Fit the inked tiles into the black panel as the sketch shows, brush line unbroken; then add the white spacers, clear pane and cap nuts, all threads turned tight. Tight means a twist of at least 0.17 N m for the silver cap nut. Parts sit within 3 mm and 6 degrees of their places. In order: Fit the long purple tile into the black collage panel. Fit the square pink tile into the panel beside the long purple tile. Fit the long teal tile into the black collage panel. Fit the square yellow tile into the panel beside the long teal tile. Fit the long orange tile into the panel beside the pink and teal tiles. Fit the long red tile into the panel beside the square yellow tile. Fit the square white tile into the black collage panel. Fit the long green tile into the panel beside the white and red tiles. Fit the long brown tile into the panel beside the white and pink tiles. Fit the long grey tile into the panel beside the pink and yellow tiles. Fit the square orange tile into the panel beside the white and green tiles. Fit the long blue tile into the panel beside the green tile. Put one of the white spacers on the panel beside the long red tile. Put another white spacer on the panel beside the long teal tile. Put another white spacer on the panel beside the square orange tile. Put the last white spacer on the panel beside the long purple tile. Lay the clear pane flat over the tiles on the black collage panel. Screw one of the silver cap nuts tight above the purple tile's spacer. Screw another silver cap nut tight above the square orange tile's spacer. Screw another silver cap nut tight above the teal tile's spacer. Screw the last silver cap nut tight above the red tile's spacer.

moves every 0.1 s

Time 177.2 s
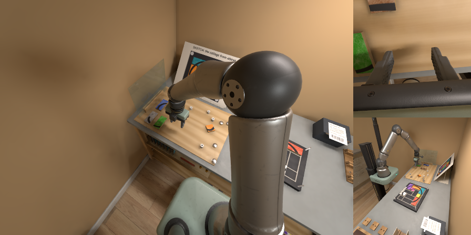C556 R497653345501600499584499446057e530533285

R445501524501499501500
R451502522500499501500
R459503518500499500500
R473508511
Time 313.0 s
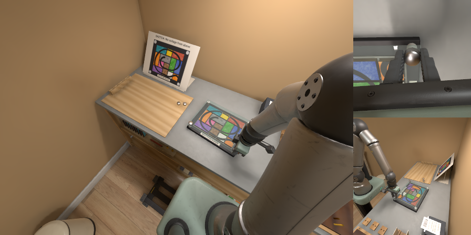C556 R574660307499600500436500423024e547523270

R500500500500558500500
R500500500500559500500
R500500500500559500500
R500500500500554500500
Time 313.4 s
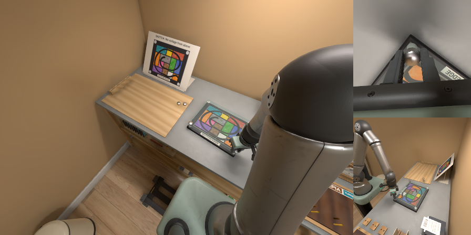C556 R574660307500600500400500501024e540525273

R500500500500533500500
R500500500500511500500
hold
hold
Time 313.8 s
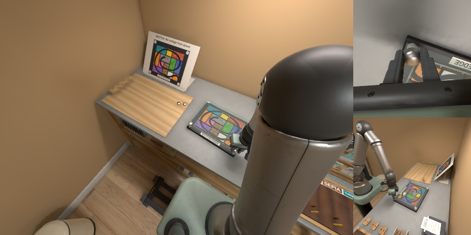C556 R574660307500600500402500521024e537525274

R500500500500475500510
R500500500500450500508
R500500500500442500500
R500500500500442500500
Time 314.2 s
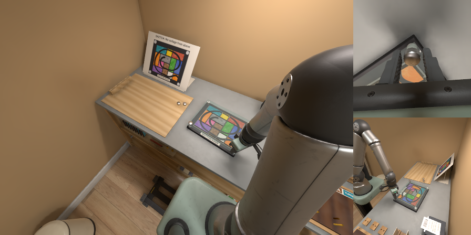C556 R574660307500600500412500452032e542524272

R500499500500442500500
R500499500500441500500
R500500500500442500500
R500500500500442500500
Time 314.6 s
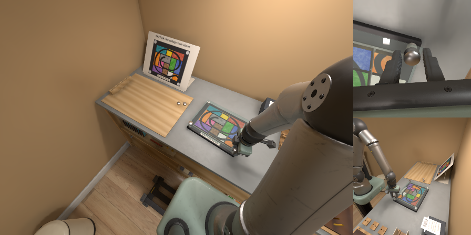C556 R574660307500600500483500401032e548523269

R500500500500442500500
R500500500500442500500
R500500500500442500500
R500500500500442500500
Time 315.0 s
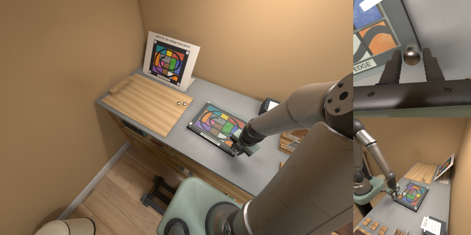C556 R574660307500600500567500426032e553522267

R500499500500441500500
R500499500499442500500
R500500500499442500500
R500500500500442500500
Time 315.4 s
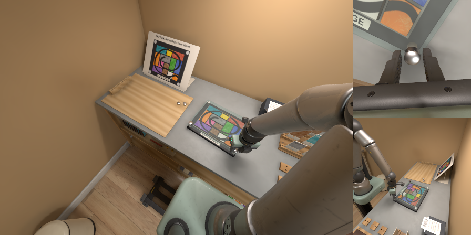C556 R574659307500600500600500506032e558522265

R500500500500442500500
R500500500500442500500
R500500501500442500500
R500500500500442500500
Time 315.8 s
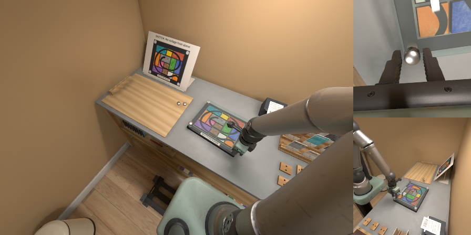C556 R574659307500600500558500582032e563522263

R500500500500442500500
R500500500500441500500
R500500500500442500500
R500500499500450500469
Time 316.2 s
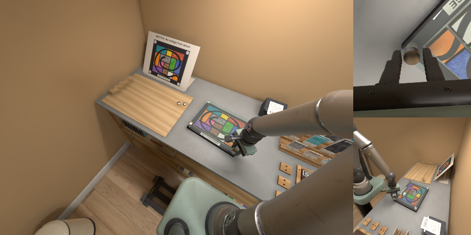C556 R574659307500600500473500596032e568523261

R500500499500491500500
R500500500500536500500
R500500500500556501500
R500500500500559500500
